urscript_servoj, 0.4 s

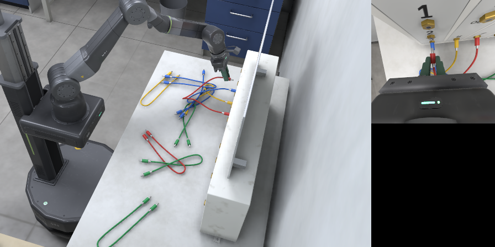R joints -37 53 58 -18 52 47, 695 331 943, 39 -2 -92, -2 -100 1, 13. Torso joints 430. Base. Camera 805 -1040 2190, -13 64 -76, 96 27 6
servoj([-0.6439, 0.9235, 1.0207, -0.3181, 0.9034, 0.8259])
rq_move(226)
set_torso([0.430])
set_base([0.000, 0.000, 0.0000])

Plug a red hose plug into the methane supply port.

servoj([-0.6346, 0.9344, 0.9917, -0.2987, 0.9183, 0.7995])
rq_move(255)
set_base([0.000, 0.000, -0.0001])
